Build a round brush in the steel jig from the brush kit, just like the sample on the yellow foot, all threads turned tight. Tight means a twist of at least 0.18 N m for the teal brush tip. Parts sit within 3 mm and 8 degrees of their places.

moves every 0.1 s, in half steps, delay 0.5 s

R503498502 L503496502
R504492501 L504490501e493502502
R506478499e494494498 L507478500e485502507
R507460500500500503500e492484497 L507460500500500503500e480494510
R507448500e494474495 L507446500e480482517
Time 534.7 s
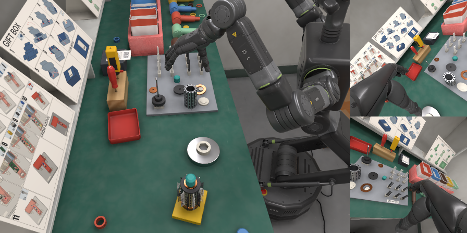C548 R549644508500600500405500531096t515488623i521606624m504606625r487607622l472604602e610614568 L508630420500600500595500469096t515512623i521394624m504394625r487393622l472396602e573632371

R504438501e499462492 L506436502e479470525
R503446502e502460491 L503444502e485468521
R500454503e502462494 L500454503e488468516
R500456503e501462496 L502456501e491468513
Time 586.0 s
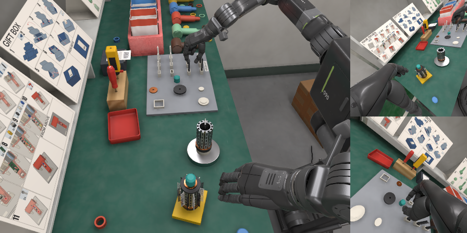C548 R514670484489599500401489503007t515531624i515562625m507544575r490540566l478539560e605622533 L537626311508598516589500454096t515512623i521394624m504394625r487393622l472396602e605634274

R500526507
R500514500
hold
hold
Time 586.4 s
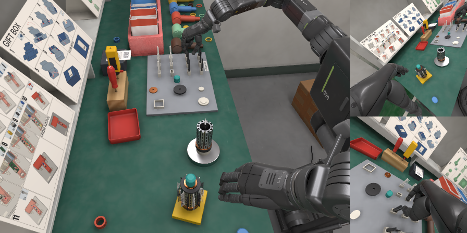C548 R513674503491600500401491508007t515531624i515562625m507544575r490540566l478539560e612628537 L537626311508598516589500454096t515512623i521394624m504394625r487393622l472396602e605634274

hold
hold
R501498498
R501498496
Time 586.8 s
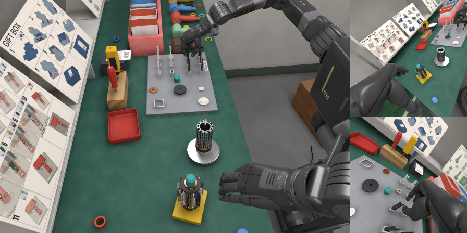C548 R513678505491600501401491509007t515531624i515562625m507544575r490540566l478539560e612630537 L537626311508598516589500454096t515512623i521394624m504394625r487393622l472396602e605634274

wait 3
R500508500
R500520500t500502500
R500526500t500504500i500497500
R500524500
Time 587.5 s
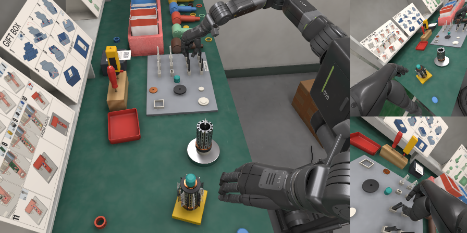C548 R513678505491600501401491509007t515531624i515562625m507544575r490540566l478539560e612630537 L537626311508598516589500454096t515512623i521394624m504394625r487393622l472396602e605634274

R500516500t500504500
Rt500503500i500497500
Rt500503500
Rt500504500i501497500
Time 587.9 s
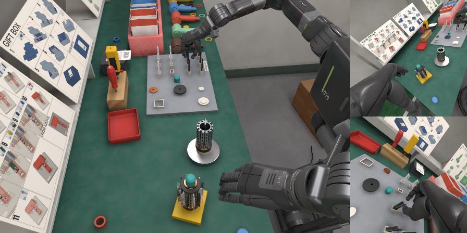C548 R512681505491600501401491509006t515532624i515562625m507544575r490540566l478539560e612630537 L537626311508598516589500454096t515512623i521394624m504394625r487393622l472396602e605634274

Ri501496500
Rt500504500
Rt500504500i500496500
Rt500491500i499507500
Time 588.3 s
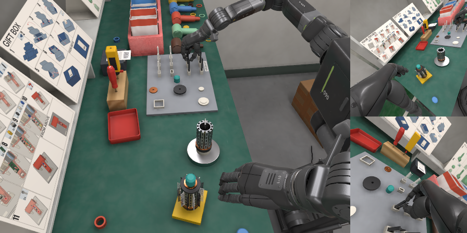C548 R512684505491600501401491509000t515537624i516558625m507544575r490540566l478539560e612631537 L537626311508598516589500454096t515512623i521394624m504394625r487393622l472396602e605634274

Rt500488500i499509500
Rt500489499i499509499
Rt500497500i500503500
Rt500501500i500499500
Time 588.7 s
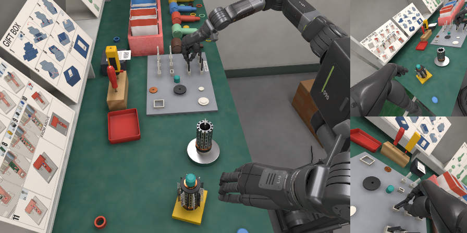C548 R512684505491600501401491509000t515540624i517556626m507544575r490540566l478539560e612631537 L537626311508598516589500454096t515512623i521394624m504394625r487393622l472396602e605634274

hold
hold
hold
hold
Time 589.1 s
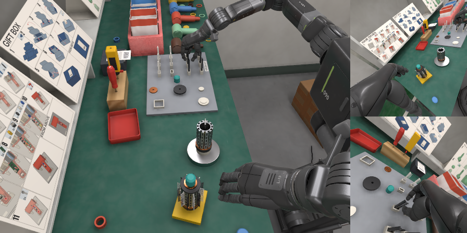C548 R512684505491600501401491509010t515529624i516564625m507544575r490540566l478539560e612631537 L537626311508598516589500454096t515512623i521394624m504394625r487393622l472396602e605634274

hold
R502486501
R502476501
R501466498
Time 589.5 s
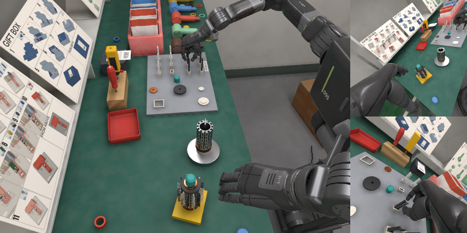C548 R512684505491600501401491509007t515531624i516563625m507544575r490540566l478539560e612631537 L537626311508598516589500454096t515512623i521394624m504394625r487393622l472396602e605634274

R501468498
hold
R500494500
R500500500
hold
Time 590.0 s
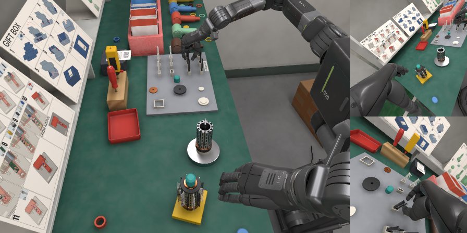C548 R512682505491600501401491509007t515531624i516562625m507544575r490540566l478539560e612631537 L537626311508598516589500454096t515512623i521394624m504394625r487393622l472396602e605634274

hold
hold
R503510500
R503520500501502498500t500503500i500498500
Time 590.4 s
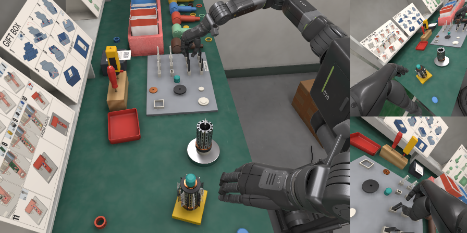C548 R512678505491600501401491509007t515531624i516562625m507544575r490540566l478539560e612630537 L537626311508598516589500454096t515512623i521394624m504394625r487393622l472396602e605634274

R502528501t500505500i500496500
R502526501t500505500i500496500
R502516501t500505500i501495500
Rt500505500i501495500
Rt500504500i501495500
Rt500505500i500495500
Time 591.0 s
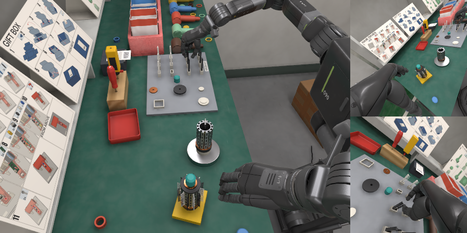C548 R512680505491600501401491510006t515531624i516562625m507544575r490540566l478539560e612630537 L537626311508598516589500454096t515512623i521394624m504394625r487393622l472396602e605634274

Rt500501499i500498499
R500492500t501506498i501494498m500500498r500500499l501500499
R500478500t501511496i502490496m500500497r500500497l501500497
R500464500t501513495i502488495m500500497
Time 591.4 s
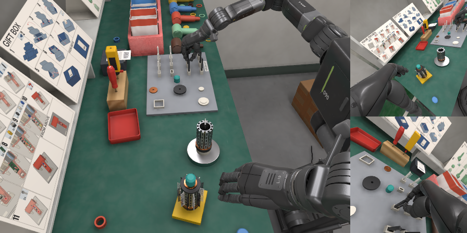C548 R512684505492600501401492510000t515538625i516556626m507544575r490540566l478539560e612631537 L537626311508598516589500454096t515512623i521394624m504394625r487393622l472396602e605634274

R501458498m500500497r500500497l501500497
R502456487500504500500t501513495i502487495m500500497r500500497l500500498
R506454462500508500500m500500497l500500498
R508454432500514500500m500500497r500500497l500500498
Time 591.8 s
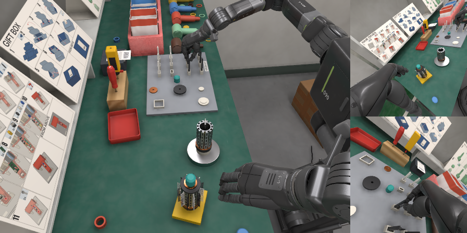C548 R513684505492600501401492510000t515539624i516554626m507544574r490540566l479539559e612631537 L537626311508598516589500454096t515512623i521394624m504394625r487393622l472396602e605634274

R511458404500518500500e455454477
R513462388500522500500m500500497r500501497l500501498e440444466
R515466382500522500500e432438455
R515468382500520500500m500500497r500501498l500501498
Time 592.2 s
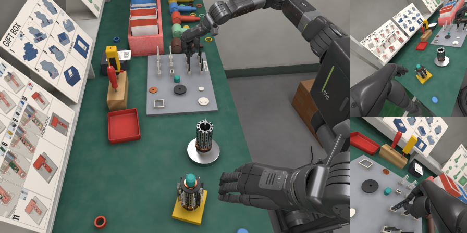C548 R513677504492600501401492511000t515541624i516554625m507544570r490540562l479540556e612630537 L537626311508598516589500454096t515512623i521394624m504394625r487393622l472396602e605634274

R517466383498520499500
R517468383498520499500
R515466382500522500500t502512496m500501498r500501499l500501499
R515466382500522500500e428438399
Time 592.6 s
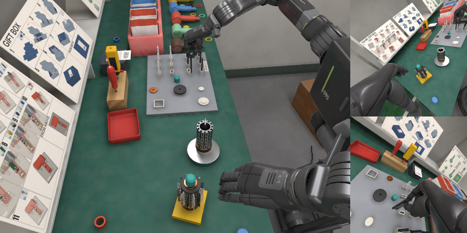C548 R515668488492600502403491522000t515541624i517553625m507544567r490540559l479540554e603622533 L537626311508598515589500454096t515512623i521394624m504394625r487393622l472396602e605634274

R515466382500520500500e436440391
R515466385500520500500i502488495r499502499
R518468384498520499500
R518466384498520499500
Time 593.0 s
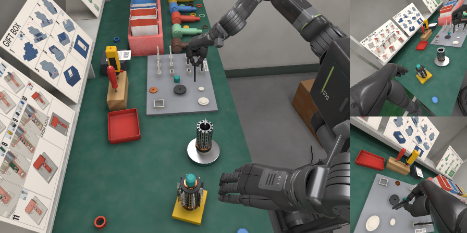C548 R517662464492600503407492536000t515541624i517553625m507544564r490541557l478541552e589610520 L537626310508598516589500454096t515512623i521394624m504394625r487393622l472396602e604634274

R517468386498520499500
R516468387500520500500
R515468395500520500500
R514472406500518500500e495482389
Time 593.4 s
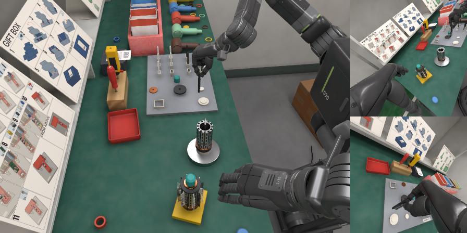C548 R520656441492600504413491549000t515540624i517553625m507545562r490542556l478542551e576599500 L537626310508598516589500454096t515512623i521394624m504394625r487393622l472396602e604634274

R513478422500514500500
R509484447500510500500
R505492469e506494458
R502498487e509490474
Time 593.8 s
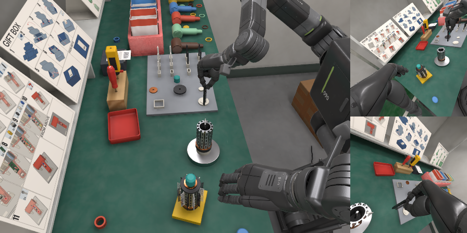C548 R523650418494600505421492561000t515540624i516553625m507545562r490543556l478542551e569593475 L537626310508598516589500454096t515512623i521394624m504394625r487393622l472396602e604634274

R502502497499500502500e510488483
R503504500e508490489
R503508500
R502506501
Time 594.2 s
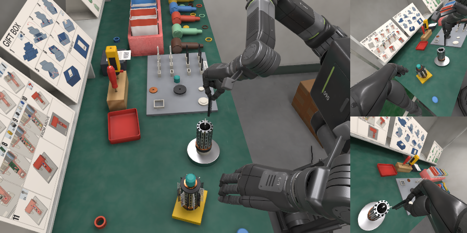C548 R525646401494600506428491569000t515540624i516553625m507545562r490543556l478542551e568591457 L537626310508598516589500454096t515512623i521394624m504394625r487393622l472396602e604633274

hold
hold
hold
R503498502
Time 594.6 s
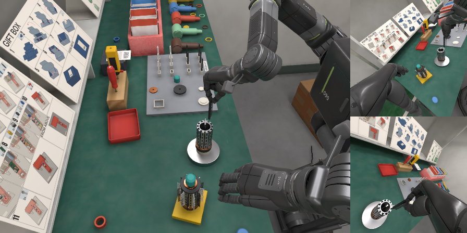C548 R526646399494600506428492569000t515540624i516553625m507545562r490543556l478542551e570589453 L537626310508598516589500454096t515512623i521394624m504394625r487393622l472396602e604634274

hold
R505498504
hold
hold
hold
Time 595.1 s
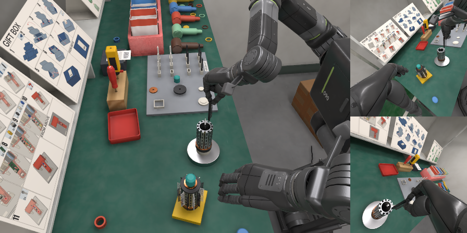C548 R526647399494600506428492569000t515540624i516553625m507545562r490543556l478542551e570589454 L537626310508598516589500454096t515512623i521394624m504394625r487393622l472396602e604634274

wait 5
R502502504502496501500
R501506506502494501500
R501508506502494501500
R502508504
R502508504
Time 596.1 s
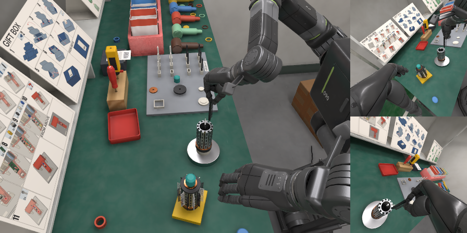C548 R526647399494600506428492569000t515540624i516553625m507545562r490543556l478542551e570589454 L537626310508598516589500454096t515512623i521394624m504394625r487393622l472396602e604634274

R502508504
R502508501
R502508501
hold
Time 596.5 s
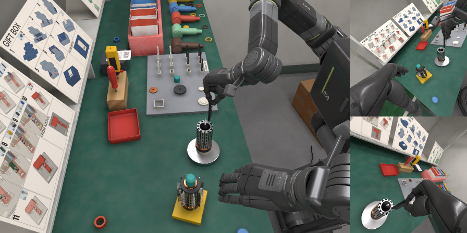C548 R526649399493600507426490567000t515540624i516553625m507545562r490543556l478542551e570589454 L537626310508598516589500454096t515512623i521394624m504394625r487393622l472396602e604634274

hold
hold
R502522504499484502500
R499546504499470502500
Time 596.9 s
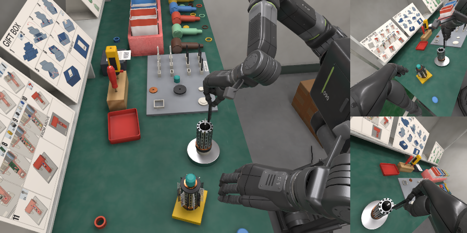C548 R526651399493600507426490567000t515540624i516553625m507545562r490543556l478542551e569590455 L537626310508598516589500454096t515512623i521394624m504394625r487393622l472396602e604634274

R501562506500460500500
R499560504498460499500
R502552504498460499500
R502540504500460500500
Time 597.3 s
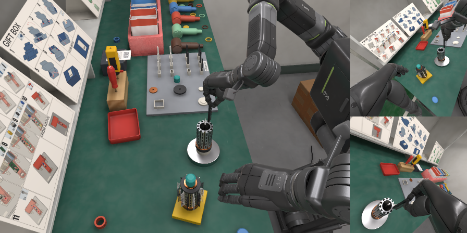C548 R525652399492600506424490564000t515540624i516553625m507545562r490543556l478542551e569591455 L537626310508598516589500454096t515512623i521394624m504394625r487393622l472396602e604634274

R499522504500460500500
R495510506500460500500
R492504507500460500500
R491502508499460502500
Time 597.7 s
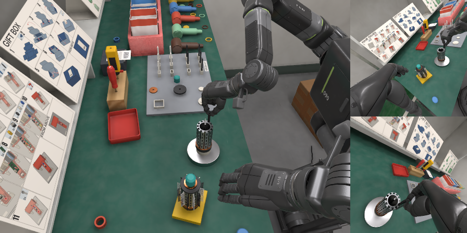C548 R525663400492600504411491545000t515540624i516553625m507545562r490543556l478542551e566594461 L537626310508598516589500454096t515512623i521394624m504394625r487393622l472396602e604634274

R490500507499462502500
R490498507500462500500
R489498504500460500500
R492498504498462499500t500510497i502491497
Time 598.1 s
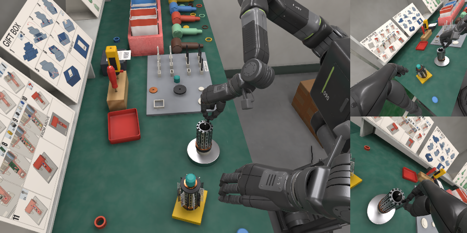C548 R524667400491600502402491519000t516540624i516553625m507545562r490543556l478542551e565597469 L537626310508598516589500454096t515512623i521394624m504394625r487393622l472396602e604634274

R495494504497476500500t500503499i501497499
R500492503t500499500i500501500
R502492501500498500500t500498500
Rt500498500i499501500
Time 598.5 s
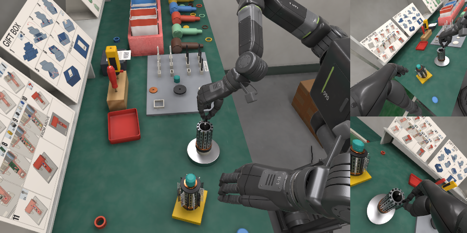C548 R522668401491600500401491492000t516540624i516553625m507545562r490543556l478542551e565599478 L537626310508598516589500454096t515512623i521394624m504394625r487393622l472396602e604634274

Rt500498500i499502500
Rt500495500i499506500m500500502r500499501l500499501
Rt499494500i499506500r500499502l500500503
Rm500499507r500498506l500499504
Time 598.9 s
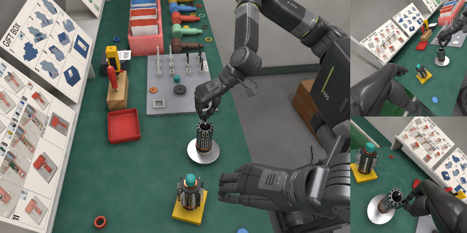C548 R521667401491600497403491478000t516539624i517555626m507545562r490543556l478542551e566602483 L537626310508598516589500454096t515512623i521394624m504394625r487393622l472396602e604634274

Rm500499504r500499504l501497504
R503496502i500501500m499499507r500499506l501498505
R503480502m499500505r500499505e507486498
R500466507m500500505r500499503
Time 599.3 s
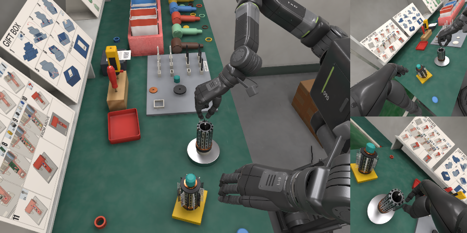C548 R521667401491600498403491478002t516535624i516559625m507545563r490543556l478541551e566601483 L537626310508598516589500454096t515512623i521394624m504394625r487393622l472396602e604634274

R489466532499502502500m500500502r500500502l501500502
R478480561500506500500m500500501r500500501
R465494591500508500500
R459506606500510500500
